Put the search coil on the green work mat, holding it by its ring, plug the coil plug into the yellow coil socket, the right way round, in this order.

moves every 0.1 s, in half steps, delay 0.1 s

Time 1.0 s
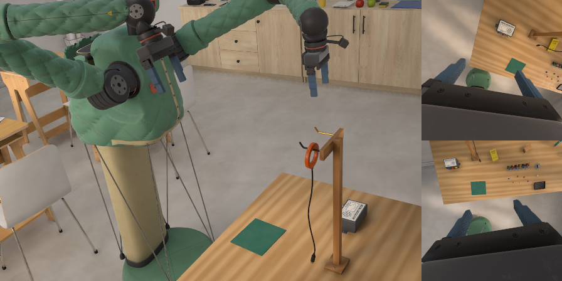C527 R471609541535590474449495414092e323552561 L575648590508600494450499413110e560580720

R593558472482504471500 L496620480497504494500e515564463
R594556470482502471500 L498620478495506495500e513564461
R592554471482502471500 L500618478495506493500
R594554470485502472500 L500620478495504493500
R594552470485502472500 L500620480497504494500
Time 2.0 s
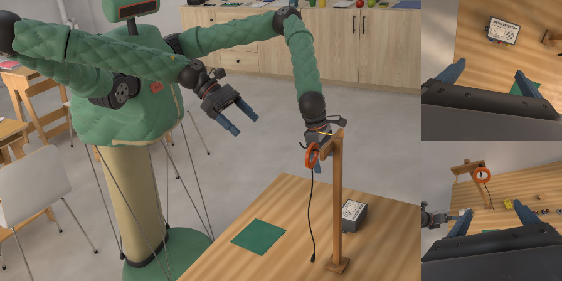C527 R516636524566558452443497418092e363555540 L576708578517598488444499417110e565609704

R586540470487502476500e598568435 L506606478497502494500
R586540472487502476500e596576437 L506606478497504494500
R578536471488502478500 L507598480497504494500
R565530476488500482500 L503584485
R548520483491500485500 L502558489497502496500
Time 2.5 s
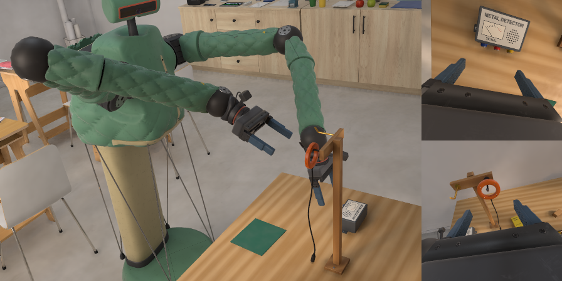C527 R537647516574541446441499419092e382571527 L578735572520597486442500419110e563626695

R523508494 L499526496
hold
hold
hold
hold
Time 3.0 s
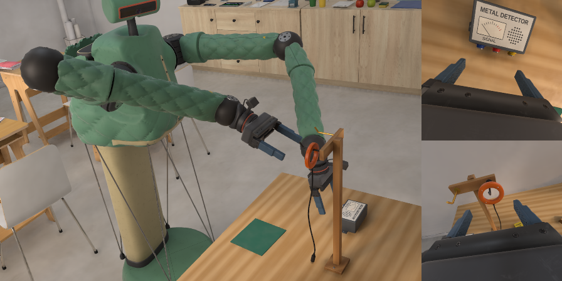C527 R540648515575537446441500419092e385574526 L578738571521597485441500419110e563628694

hold
R500496502
hold
L499494504
hold
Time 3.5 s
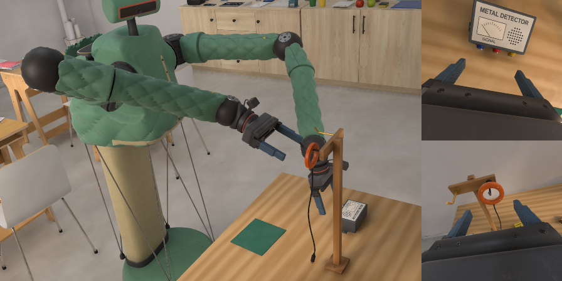C527 R540648515575537446441500419092e385574526 L578738571521597485441500419110e563628694

R499494504
hold
R507498497
R516502489
R529506480
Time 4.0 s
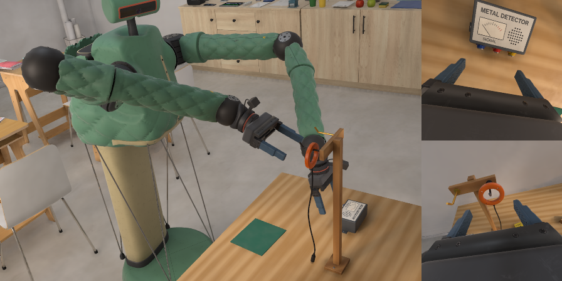C527 R542649514575537446441500419092e387574526 L578738571521597485441500419110e563628694

R538506473
R540506472
R536502473
R525500481e547502501
R515496491
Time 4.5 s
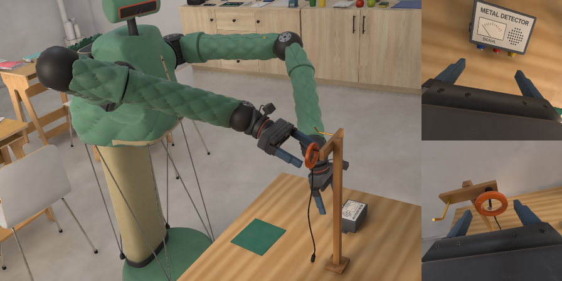C527 R551651507575537446441500419092e395574526 L578739571521597485441500419110e563628694

R506496499
L498496502
hold
hold
hold
hold
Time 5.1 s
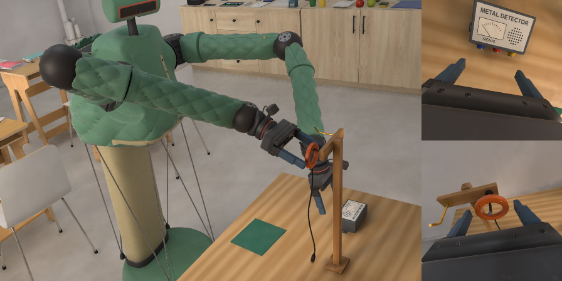C527 R552651506575537446441500419092e397574526 L578738571521597485441500419110e563628694

R498494502
R497492505
hold
R497494505
hold
hold
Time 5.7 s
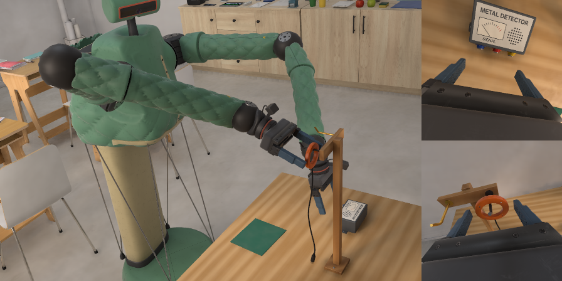C527 R552650506575537446441500419092e396573526 L578738571521597485441500419110e563628694

R498496502500500500460 L499496504500500500460
R498496502500500500460 L499496504500500500460
R499496504500500500460 L498496502500500500460
R499496504500500500460 L498496502500500498460
R499496504500500500490 L498496502500500498478
R498496502500500500490
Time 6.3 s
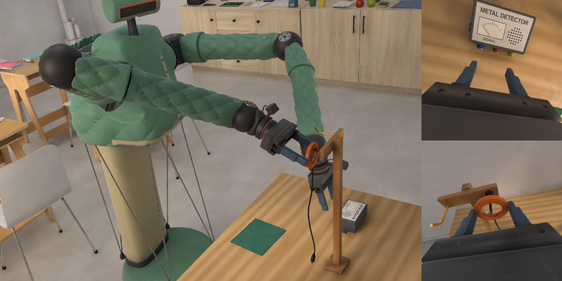C527 R552650506575537446441500419068e396573526 L578738571521597485441500419060e562628694

R498492502500500500490 L496494503498498502500
R498480502 L487486498492492512500
R495468505 L476476492486488523500
R485462515 L465464486480482534500
R474466523 L454454484476476543500
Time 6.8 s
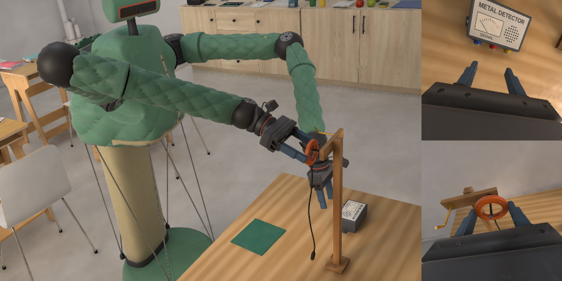C527 R550645507575538446442500419068e394571527 L573733568506597476452482414060e565630699

R459478532 L450450481473474550500
R452488537500500502500 L449452479473474550500
R456488539500494512500e489470518 L451454479477476551500
R465482539502490522500 L451454479479478553500
R466476545502486530500 L454456482482480554500
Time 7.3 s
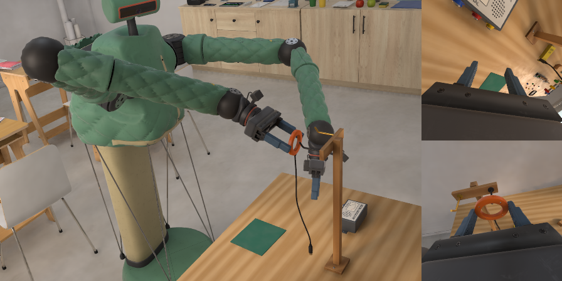C527 R541642515574543449445496417068e385564531 L561723563475587457483452414060e570643711

R459474552502484534500e503410560 L452456483484480556500e496578511
R454470557505480538500e495422558 L452456483486482557500
R454470557507476539500e493434552 L450458483490484557500
R468470547507474537500e503452540 L457468486493488550500
R481470538507474537500e511482514 L465470486494490544500
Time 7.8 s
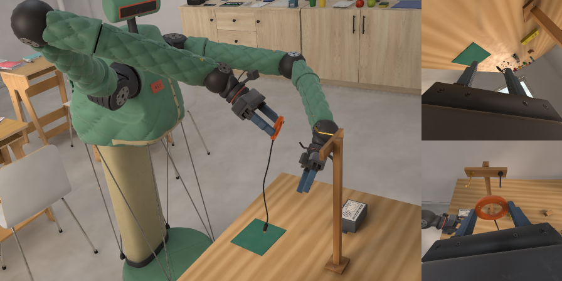C527 R531636528565567464464485408068e379546545 L550713558447563443521445419060e569659715

R489468539507474537500e508524480 L467474488496492543500
R490464543508468543500e511560449 L465472486497494547500
R490462545511464547500e528556452 L459470487497496551500
R490460545513462546500e547532471 L457466486498496555500
R492460544514464540500e559510489 L455466488499498559500
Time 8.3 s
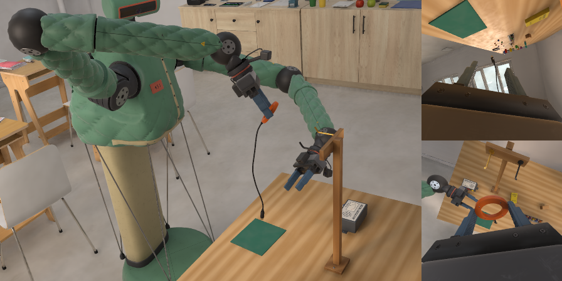C527 R528628537543589485497485401068e380553539 L541706554429535439546458422060e565675714

R493462540513468534500e560504495 L455468490501502561500
R496468531509474529500 L455470490501506561500
R497476525508478523500 L457470488503508560500
R498476521508480521500 L459474487503508560500
R497482515507484515500 L466476490503508550500
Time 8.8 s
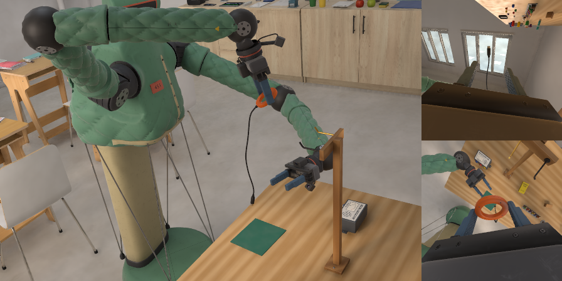C527 R527621545521598502523497403068e389552539 L531699551418495443558489419060e554694707

R498486513504490509500 L475482495501506536500
R498490511503494506500 L486486499500504520500
hold
R501496504
hold
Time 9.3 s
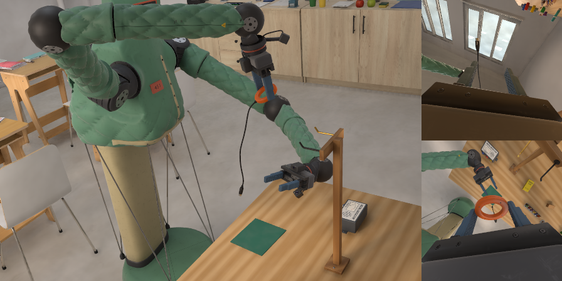C527 R528619546516599505528501404068e392552539 L527697549419481445556500417060e550700705

hold
hold
hold
L497494505
hold
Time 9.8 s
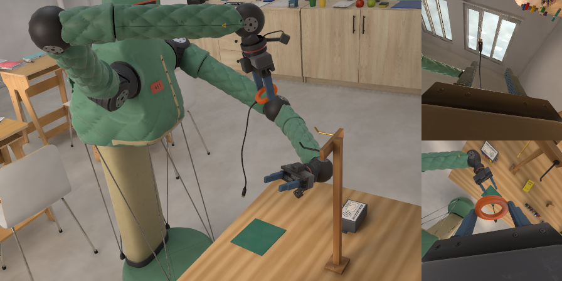C527 R528619546516599505528501404068e392552539 L527697549419481445556500417060e550700705

hold
hold
hold
hold
hold
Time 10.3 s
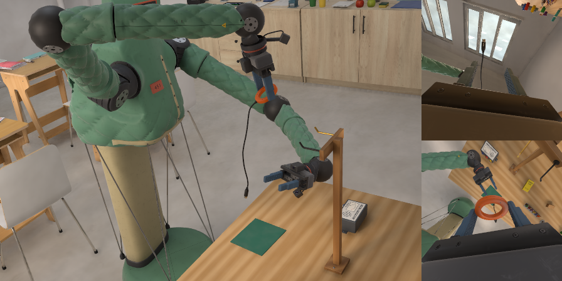C527 R528619546516599505528501404068e392552539 L527697549419481445556500417060e550700705

hold
hold
hold
hold
hold
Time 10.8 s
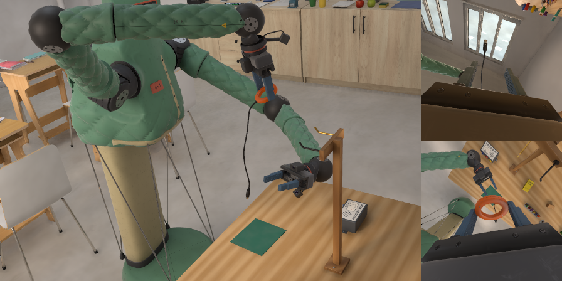C527 R528619546516599505528501404068e392552539 L527697549419481445556500417060e550700705

hold
hold
hold
hold
hold
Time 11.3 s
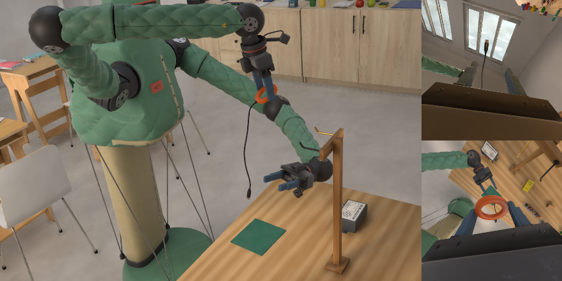C527 R528619546516599505528501404068e392552539 L527697549419481445556500417060e550700705

hold
hold
hold
hold
hold
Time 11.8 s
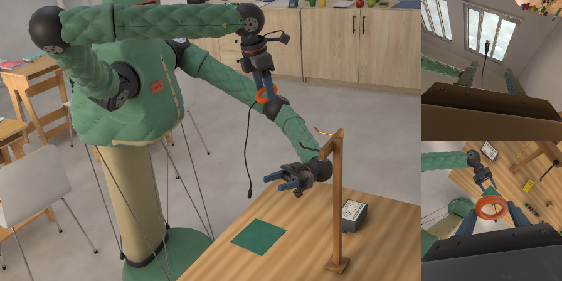C527 R528619546516599505528501404068e392552539 L527697549419481445556500417060e550700705

hold
hold
hold
hold
hold
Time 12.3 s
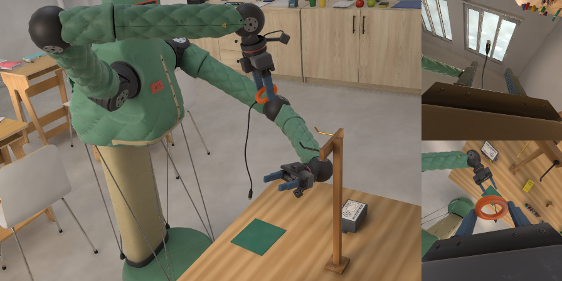C527 R528619546516599505528501404068e392552539 L527697549419481445556500417060e550700705

hold
hold
hold
L481498497502500502500
L463502489
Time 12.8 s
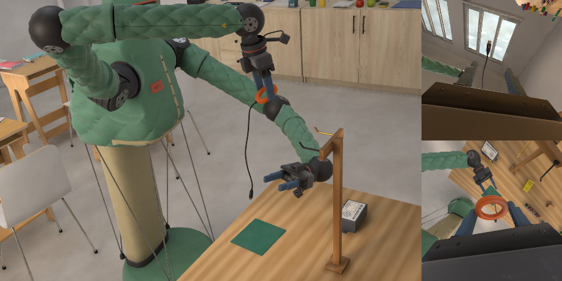C527 R528619546516599505528501404068e392552539 L525697549419481445556501417060e550700705

L441504480504502501500
L432504476504502501500e479504463
L430502476505502503500e479502463
L441498477
L458496483
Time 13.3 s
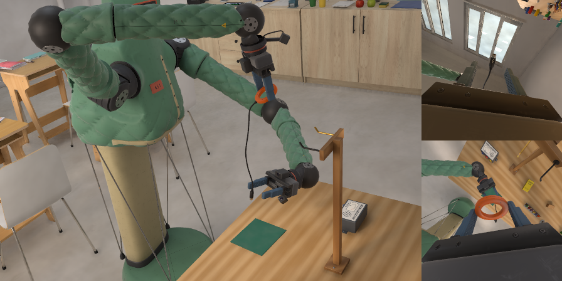C527 R528619546516599505528501404068e392552539 L511698543418482445555504416060e546701699

L473494489502500500500
L487494496
hold
hold
hold
L498496502500500500460
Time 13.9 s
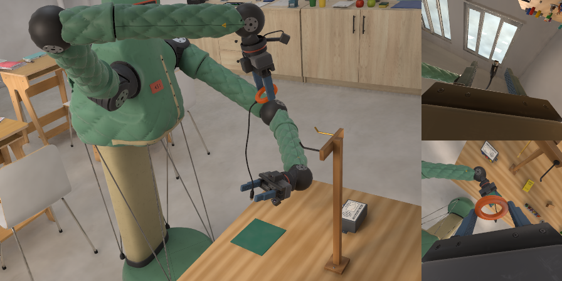C527 R528619546516599505528501404068e392552539 L508698541418482445555505416060e545701698

L498496502500500500460
L498496502498500500460
L499496504498500500460
L499498504500500500467
hold
L498496502
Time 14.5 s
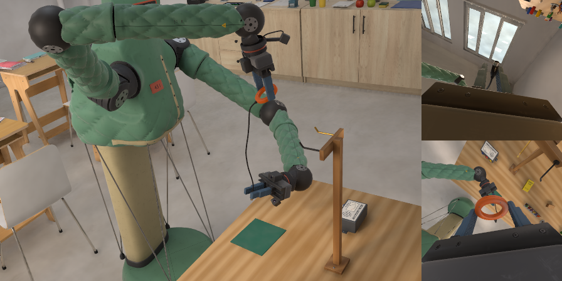C527 R528619546516599505528501404068e392552539 L508698541418482445555505416011e545702698

hold
R494510503500506500500 L507500507499500492500
R486536503503518504500 L521510514498500480500
R480568500507532505500 L539518523497500464500
R473594499511542506500 L553528533497500450500
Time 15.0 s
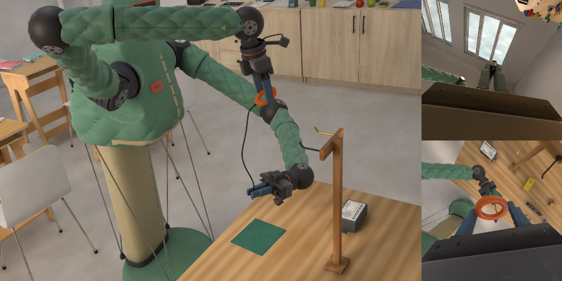C527 R526625546515599505520502402068e391553539 L510700542417489445555499416010e549697700

R469612500514548508500 L564534537497502440500
R467618500514550508500 L564536537498504437500
R470618502512552510500 L564536535498506437500e540414505
R472620501512554510500 L566538536498510437500e534414498
R476616504510552510500e550516493 L565538535499514439500
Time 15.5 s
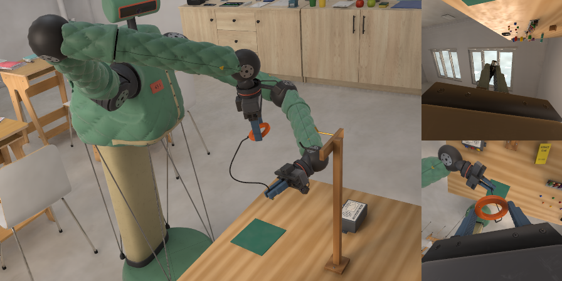C527 R519655545511599511476513404068e393558535 L526709551421530447545470416010e561677706

R477618506510552510500e549534481 L565540533501516439500
R479616508510552510500e547554469 L562540529503518440500
R481622508510554512500e553556470 L562542527503520440500
R483622507510554512500e568542483 L560544525505524442500
R488616512508552513500e570548483 L558542526508526444500
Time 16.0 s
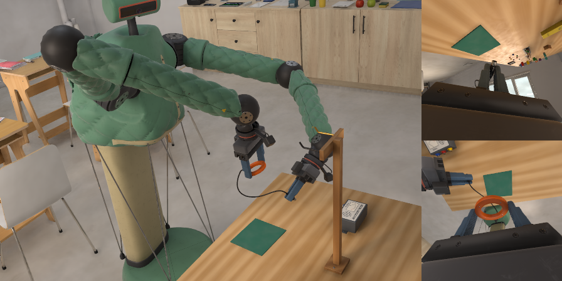C527 R514689546507598516430516430068e403566531 L544722558442571461506456410010e566658705

R490618514508552513500e566568473 L560540525510528443500
R493618516508552513500e573568478 L557542524512530445500
R493618516507552515500 L554542518515532448500
R495620517507552515500 L554544518517532450500
R499616518507550515500e576584482 L554542516517532452500
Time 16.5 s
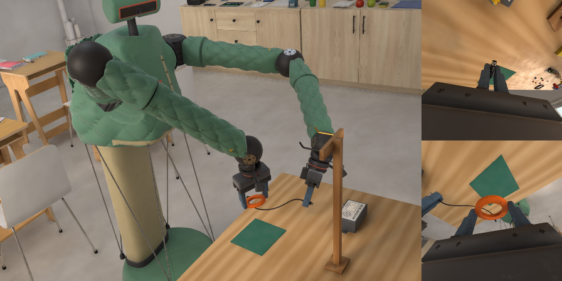C527 R512718549503598521406510466068e420577528 L558733563470593480468470410010e563645695

R499616518507550515500e567592479 L552540515518532454500
R501600514504542511500 L544534506515526463500
R500576510503528506500 L535528502511518473500
R500552508500514502500 L528520499507510484500
R499530506 L518510497
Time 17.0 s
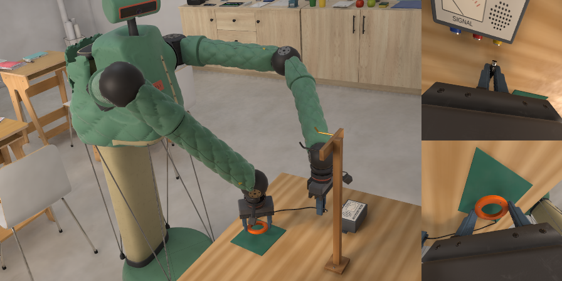C527 R513744552501597525400500501068e433592526 L570743564499600496443496418010e558641685

R499514504 L507504497
hold
hold
hold
R500496502500500500520
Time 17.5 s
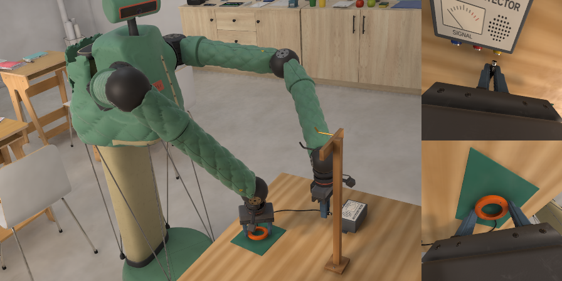C527 R513747552501597525400500501068e434593526 L572744563500600497442497419010e557642684

hold
hold
hold
R498488502 L500498500502502498500
R498472500 L506500497505502495500
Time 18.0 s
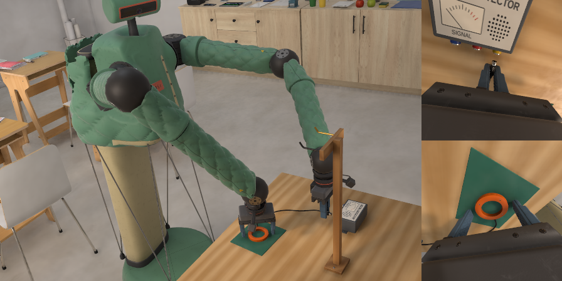C527 R513746552501597525400500501088e434593526 L572745563501600498441498419010e556642683

R495452497 L507500495507502495500
R489434494 L506502497
R478422490 L504502499
R466420484 L504502501
R457422479e438474493 L504500501
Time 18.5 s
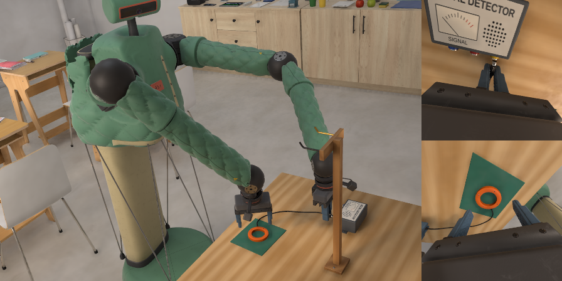C527 R509731549501597525400501501088e421584526 L574746562502600500441502419010e554643679

R452424474 L502500500
R455430478
R462442481
R476464490
L503496504
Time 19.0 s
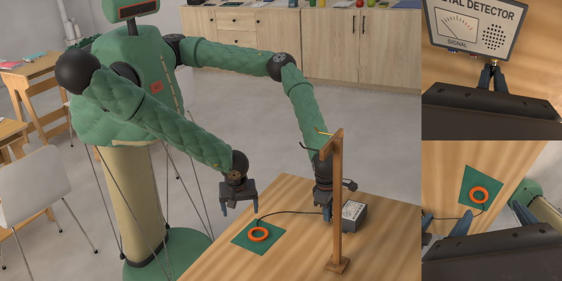C527 R499716544501597525400501501088e404577525 L574746561503600500441502419010e554644679

R498494502
hold
hold
hold
L500496500
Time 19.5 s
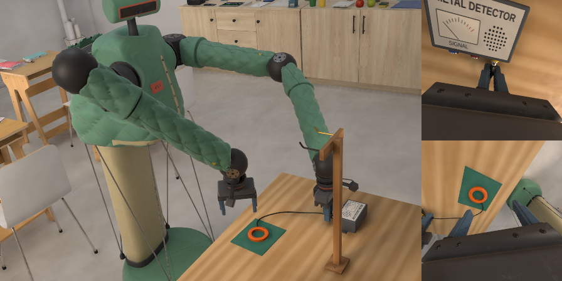C527 R499716543501597525400500501088e404576525 L574746561502600501441502419010e554644679

R498496502 L502496498
R498496502 L505496495
L507496493
L509496492
L511496492
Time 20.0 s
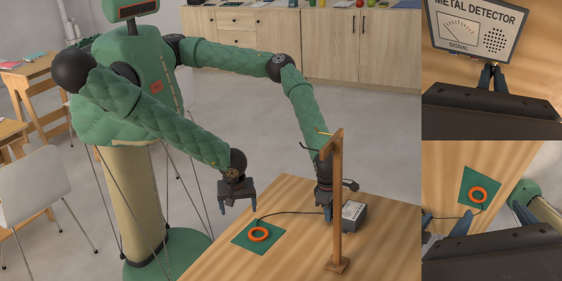C527 R499716544501597525400500501088e404577525 L575746561502600501441502419010e553645678

L511496492
L511496492
hold
hold
L502496498
L496496503
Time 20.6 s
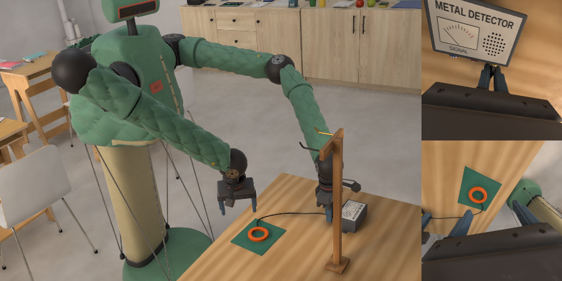C527 R499716543501597525400500501088e404577525 L576746560502600501441502419010e552646677

hold
L495496505
hold
hold
hold
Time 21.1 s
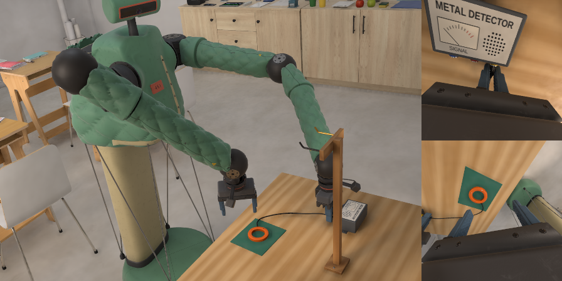C527 R499716543501597525400500501088e404576525 L576746560503600500441502419010e553645678

L494496503
hold
hold
L497496505500500500500
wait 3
L497496505500500500540
hold
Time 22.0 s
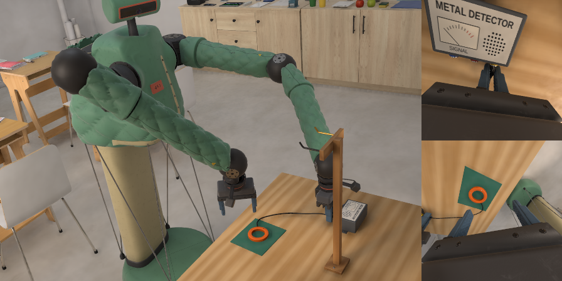C527 R499716543501597525400500501088e404576525 L576746560503600500441502419016e553645678

hold
hold
L498496502
L496480503
L491458506
